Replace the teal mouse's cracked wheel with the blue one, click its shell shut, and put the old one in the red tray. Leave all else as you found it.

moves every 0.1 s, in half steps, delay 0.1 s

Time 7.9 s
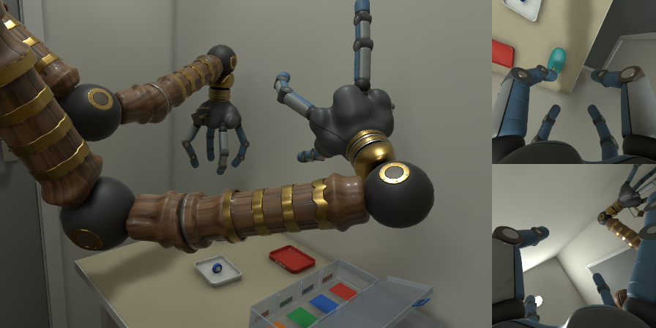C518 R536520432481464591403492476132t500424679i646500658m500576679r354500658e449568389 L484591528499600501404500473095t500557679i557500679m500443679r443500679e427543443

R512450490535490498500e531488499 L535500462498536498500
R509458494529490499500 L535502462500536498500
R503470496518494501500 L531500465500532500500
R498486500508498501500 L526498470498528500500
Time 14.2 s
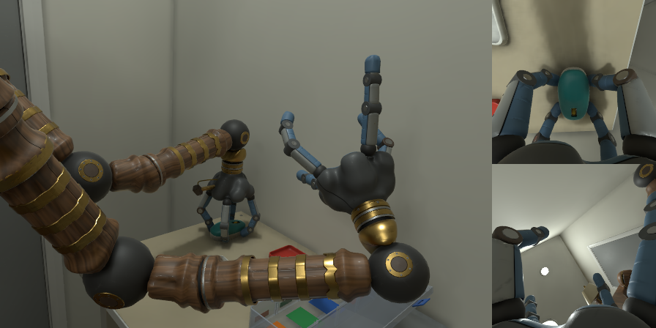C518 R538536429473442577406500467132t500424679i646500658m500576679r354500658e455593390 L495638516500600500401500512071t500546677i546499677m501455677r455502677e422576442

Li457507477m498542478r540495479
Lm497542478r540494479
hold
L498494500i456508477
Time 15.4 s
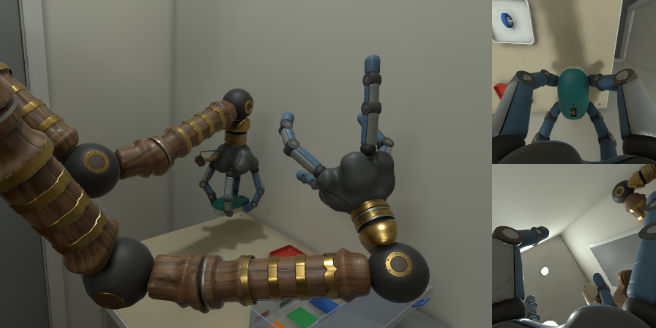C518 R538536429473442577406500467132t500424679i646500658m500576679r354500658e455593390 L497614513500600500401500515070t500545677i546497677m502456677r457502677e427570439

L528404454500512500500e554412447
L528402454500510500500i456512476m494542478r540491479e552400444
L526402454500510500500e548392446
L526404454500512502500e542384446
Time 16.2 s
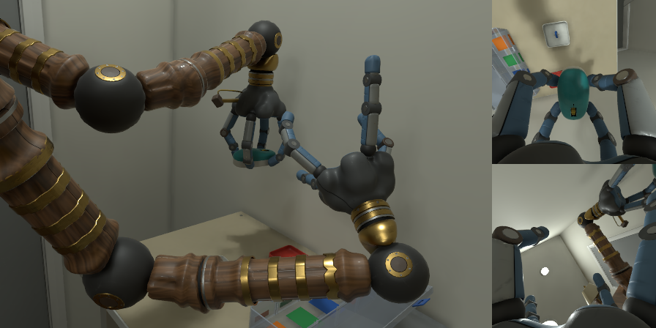C518 R538536430473442577406500467132t500424679i646500658m500576679r354500658e455594390 L510573493501600500405501532070t500545677i546498677m503456677r457502677e445527414

R471498572 L526402454502512500500e508384475
R466498589 L526404454502512500500e503402484
R463498597 L526408456500512500500i456515476m492542478r540489479
R460498599 L523414461500510500500e498430500
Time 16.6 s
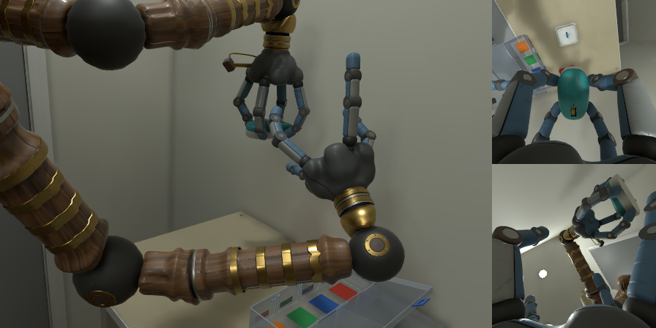C518 R533536444473442577406500466132t500424679i646500658m500576679r354500658e449594393 L517552483501600501408500540070t500545677i546498677m503456677r457501677e447502407

R463500595e477506524 L515436470500508500500e499444504
R467496586 L510452477i456516476r540488479e501458506
R472496568 L504476490e503474509
R477500549
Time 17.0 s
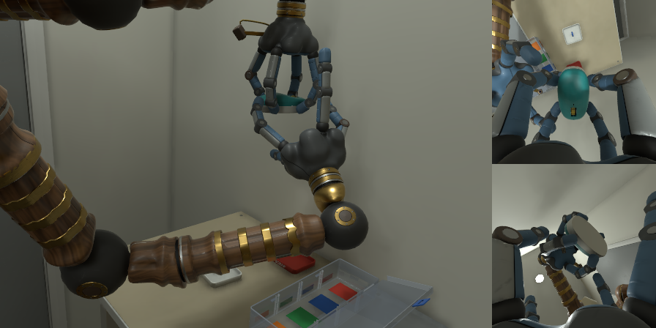C518 R526536465473442577406500466132t500424679i646500658m500576679r354500658e442594397 L521537476500600501411500546070t500545677i546498677m503456677r457501677e446489406

R486498536 Li456517476m491541478r540487479
R489498527
R491498515
R493498505 Lt501470486i456518475m490541478
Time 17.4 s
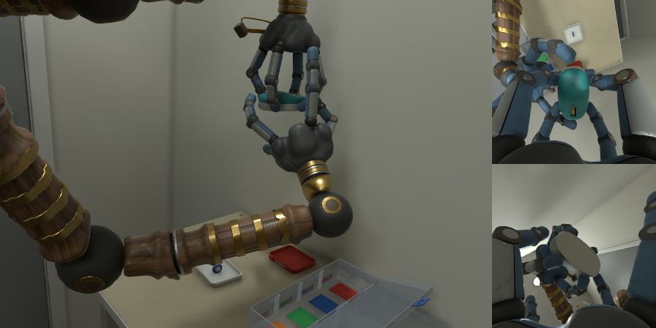C518 R522536473473442577406500467132t500424679i646500658m500576679r354500658e440594399 L522536476500600500411500546070t500545677i546498677m503456677r457501677e446488406

hold
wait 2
Lt501470486m489541478r539486479
R496500499t500503500m500498500
Rt500509500m500492500
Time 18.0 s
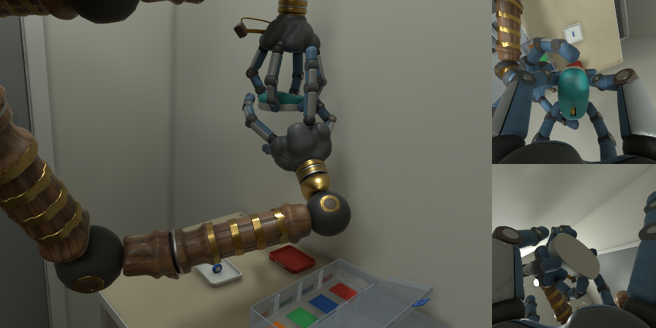C518 R522536474473442577406500467131t500425679i646500658m500576679r354500658e440594399 L522536476500600500411500546070t500545677i546499677m503456677r457501677e446488406

Rt500512500m500489500
Rt500512500m500488500 Lt501470486i456519475m488541478
Rt500511500m500488500
Rt500503499m500495499r501500501
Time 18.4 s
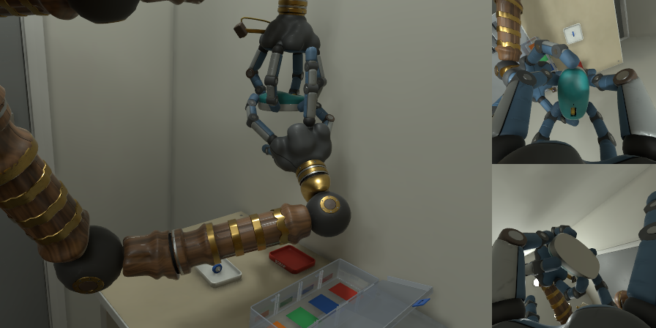C518 R522536474473442577406500467109t500436679i646500658m500565679r354500658e440594399 L522536476500600500411500546070t500545677i546499677m503456677r457501677e446488406

Rt500516496i495500504m500477494r505500504
Rt500532489i492500506m500456484r508500506
Rt500542485i492500506m500445476r508500506 Lt501470486i455520475m487541479r539485479
Rt500541485i492500506r508500506
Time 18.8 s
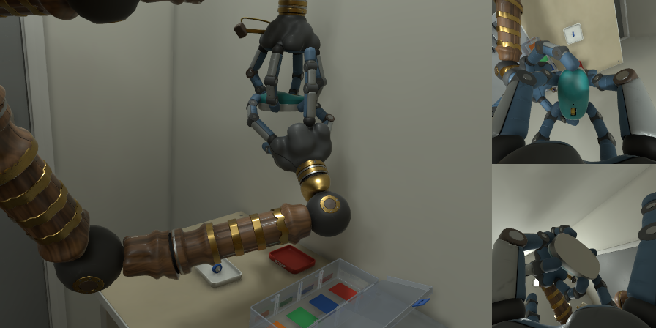C518 R522536474473442577406500467105t500438678i640500662m500562678r360500662e440594399 L522536475500600500411500546070t500545677i547499677m503456677r457501677e446488406

Rt500544483i492500506m500443474r508500506
Rt500543484i492500505r508500505 Lt501469485i455520474m486541478
Ri492500505r508500505
Ri492500505r508500505 Lt501469485m485541478
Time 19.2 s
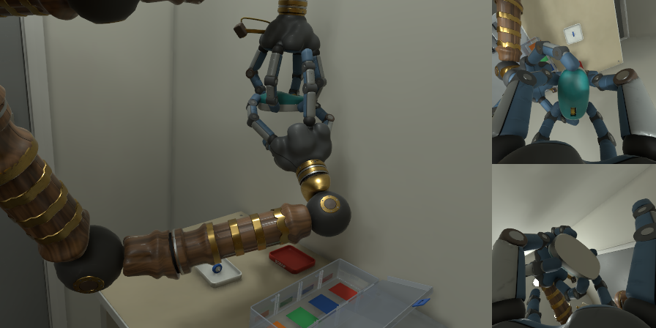C518 R522536474473442577406500467104t500438678i632500668m500562678r368500668e440594399 L522536475500600500411500546070t500546677i547499678m503456677r457501677e446488405

R496492499i492500505r508500505 Lt501469486
R496484499i492500504r509500505 Lt501469486i455521474r539484479
R496480499i492500504r509500504 Lt501469486
R494476499i493500503m497442475r507500503 Lt501469485
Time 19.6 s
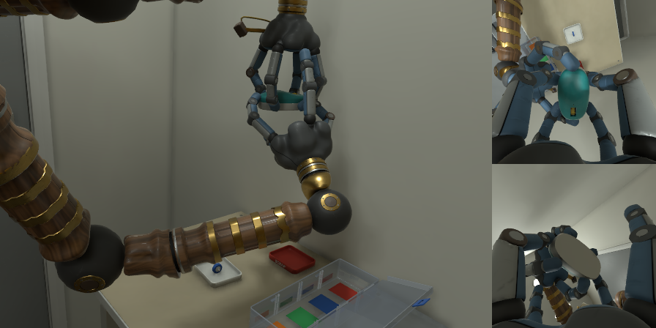C518 R522535474473443577406499466104t500438678i622500674m502562678r378500674e440594399 L522536475501600500411500546070t500546677i547499678m503456677r457501677e446488406

R494474501 L496504501500500500500t501469485m484541478
R495478503 Lt501469485
R498490502 Lt501469485
Rm501442474 Lt501469485i455521473m484541478
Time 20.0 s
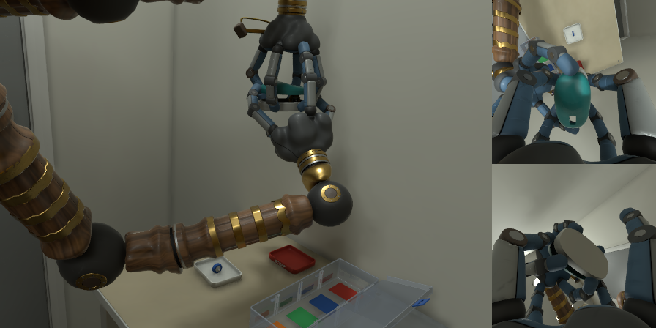C518 R522531474473443577406500466104t500439678i616500676m499562678r384500677e441594400 L522536476501600500411500546070t500546677i547499678m503456677r457501677e446488406

Lt501469485
Lt501469485m483541478
Lt501469485
Lt501469485i455522473
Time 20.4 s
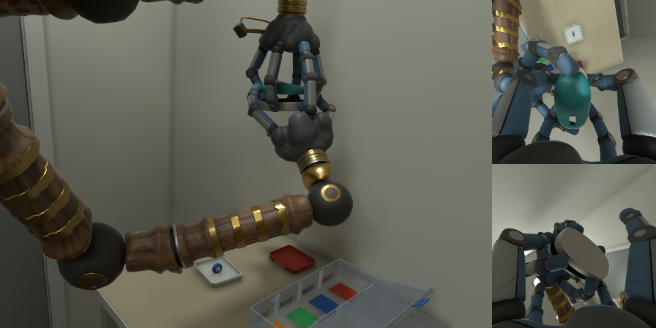C518 R522531474473442577406500467104t500439678i616500676m499562678r385500677e441594400 L522536476501600500411501546070t500546677i547499678m503456677r457501677e446488406

Lt501469485
R496506501 Lt501469485r539483479
R497514504 Lt502469485m482540478
R497514504 Lt502469485
R498510502 Lt502469485
R496510499 Lt502469485
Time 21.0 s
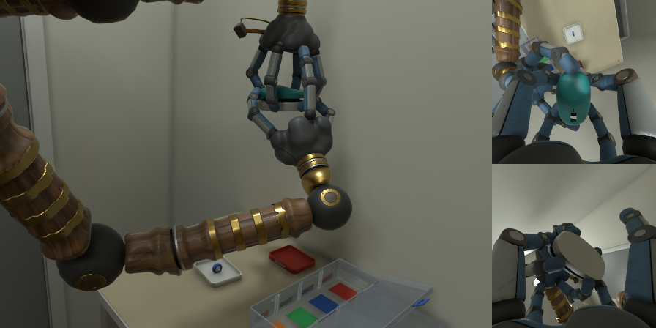C518 R522533474473442577406500467104t500439678i616500676m499562678r384500677e440594400 L522536476501600500411500546071t500546677i547499678m503456677r457501677e446488406

R496508499 Lt502469485
R496504501 Lt502469485m481541478
Lt502469485
Lt502469485
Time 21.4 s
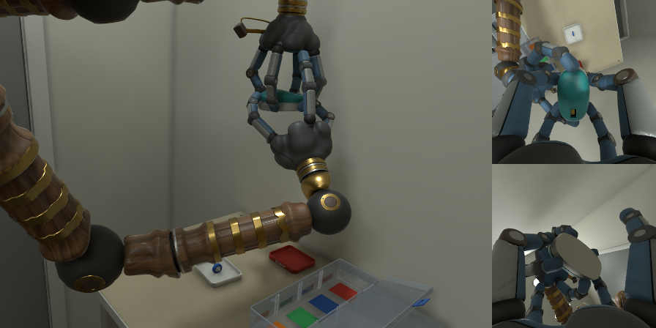C518 R522535474473442577406500467104t500439678i616500676m499562678r384500677e440594399 L522536476501600500411500546071t500546677i547499678m502456677r457501677e446488406

Lt502469485
Rt500533490m501454484 Lt502469485
Rt500512498m500483497 Lt502469485
Rt500499500m500500501 Lt502469485m481541478
Rt500499500m499501500 Lt502469485m480541478
Rt500498500m500501500 Lt502469485
Rt500498500m500501500 Lt502469485
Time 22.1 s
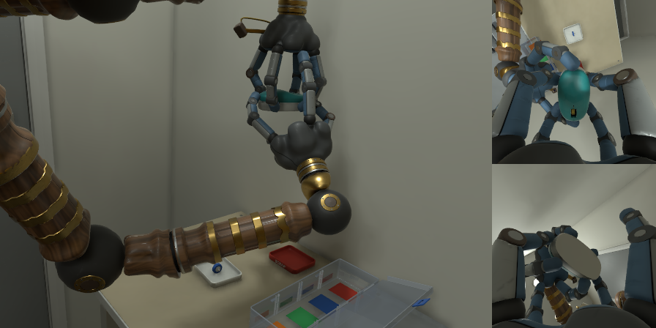C518 R522535474473442577406500467109t500436678i616500676m499565679r384500677e440594399 L522536476501600500411500546071t500546677i546499678m502456677r456501677e446488406

Rt500495500i507500497m500504500r493500497 Lt502469485r539482479
Rt500492500i518500490m500508499r484500491 Lt502469485
Rt500494501i520500489m501506500r483500491 Lt502469485
Rt500497500i516500490r484500490 Lt502469485
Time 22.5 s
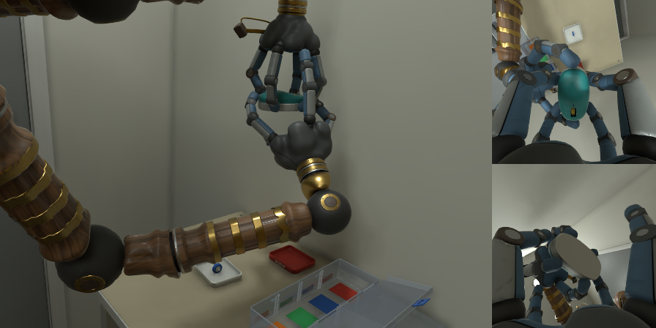C518 R522535474473442577406500467121t500430678i627500671m499570679r375500672e440594399 L522536476501600500411500546071t500546677i546499678m502456677r456501677e446488406

R497498495i512500491r487500491 Lt502469485m480541477
R504498476i510500492r488500491 Lt502469485
R512498453r491500493 Lt502469485
R522498431 Lt502469485m479541477
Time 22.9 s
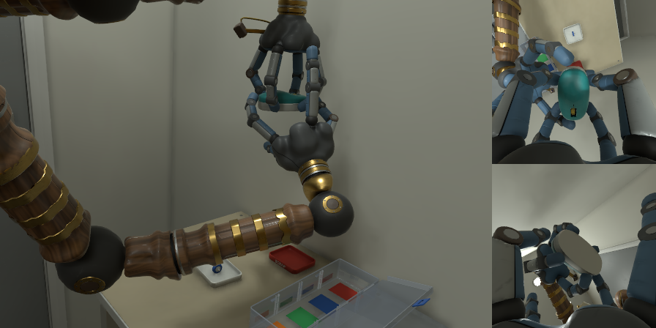C518 R523535471473442577406500467124t500428678i643500660m500572679r357500660e441594399 L522536476501600500411500546071t500546677i546499678m502455677r456501677e446488406

R527500417 Lt502469485
R527502415i501500499r499500499 Lt502469485
R526504423t500503500m500497500 L496500501t502469485
R520510445495500495500t500508500m500492500 L490518510500498500500t502469485
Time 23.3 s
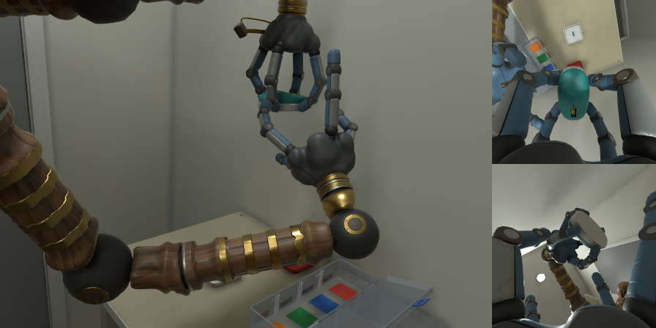C518 R530536453473443577406499467124t500428678i645500658m500572679r355500658e445595394 L522536475501600500411500546071t500546677i546499677m502455677r456501677e446488405

R512514466489500492500t500512501m500488500 L482542521500496500500t502469485
R507518483480498486500t500512500m500488500 L476566534500492500500t502469485r539481479
R505520493471498483500t500512500m500488500 L470582541500490500500t502469485e506546511
R504524501467500480500t500512500m500488500e543494473 L470588543500490500500t502469485m479541477e506544513
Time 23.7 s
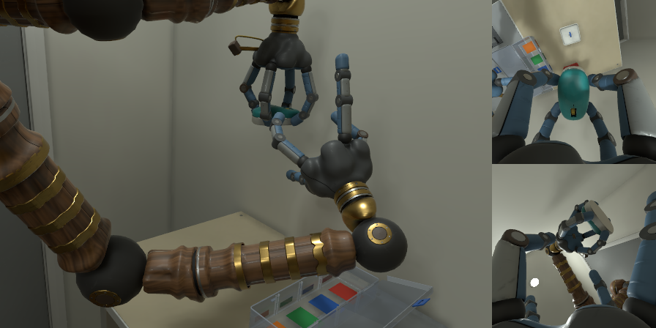C518 R533540446469454583406503466099t500441679i646500658m500560679r354500658e451594392 L518548481500600501409500542071t500546677i546499677m502455677r456501677e446494406

R501528508467500478500t500512500m500488500e538502458 L468588541500490500500t502469485e505548517
R500530510469502480500t500512500m500488500e534500457 L468588543500490500500t502469485e505552519
R500530512469502480500t500512500m500488500e531496461 L468590543500488500500t502469485e504552523
R500532514467500480500t500512500m500487500e533496463 L468590545500488500500t502469485e504552525
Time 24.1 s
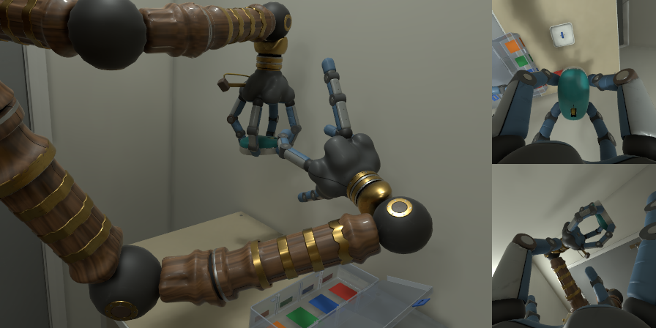C518 R534548448464480591407509465070t500457679i646500657m500546679r354500658e459594384 L512568490500600500406500535071t500546677i546499677m501455677r456501677e447504408

R500532514467500480500t500512500m500487500e532496467 L468590545500490500500t502469485m478541477e503552527
R500530514467500480500t500512500m500487500e530494469 L470590543502490500500t502469485e501552529
R500530514467502480500t500504499m500494498e530492469 L470590543502490500500t502469485e501550529
R500530514469502480500t500516492i495500504m500477488r504500504e528492470 L468590543500490498500t502469485e500550533
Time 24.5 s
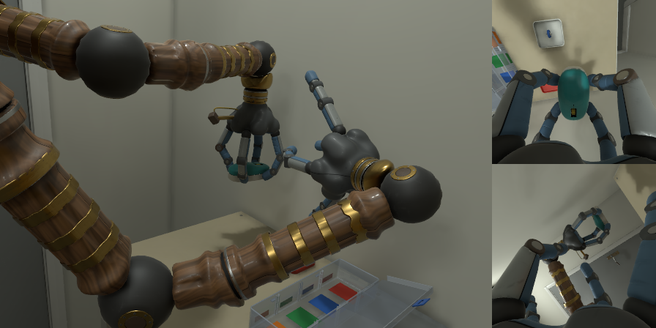C518 R535557452463509592409514462040t500472679i646500657m500531679r354500658e465593376 L506589500499600500404499527071t500546677i546499677m501455677r456501677e447516412

R500530514469500480500t500503500i501500500m500496500r500500499e530490471 L468588543500488498500t502469485r540480479e500550535
R500530514467500480500t500508497i498500502m500488495r502500502e531488473 L468588545500488500500t502469485e499548538
R500530514467500480500t500516491i495500504m500477486r505500504e529486473 L470590543500490500500t502469485r540480478e497548540
R499530516469500480500t500497502i501500499m500504503r498500499e529484473 L473586540500490498500t502469485e495546538
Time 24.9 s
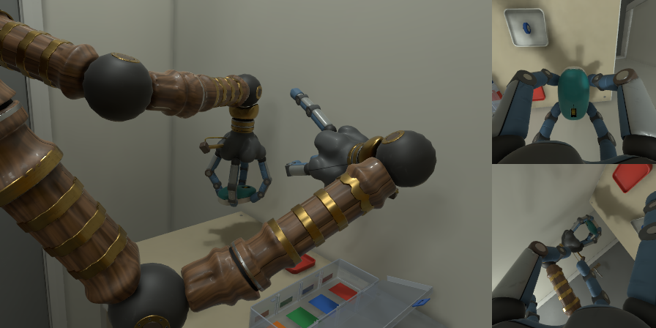C518 R535565455467537587411518458018t500480675i644500659m500518674r355500659e471592370 L500610510499600500402499518071t500546677i546499677m501455677r456501677e447526419

R499532516469502480500t500503499i498500501m500495498r502500501e531484475 L476578532500492498500t502469485e494542535
R499532516467502480500t500487508i505500496m500518511r496500496e533482475 L482566521500494500500t502469485e495536530
R497530516467500480500e537478476 L488556510t502469485e494530523
R497530516469500480500i503500498e537476476 L493552503t502469485e493528517
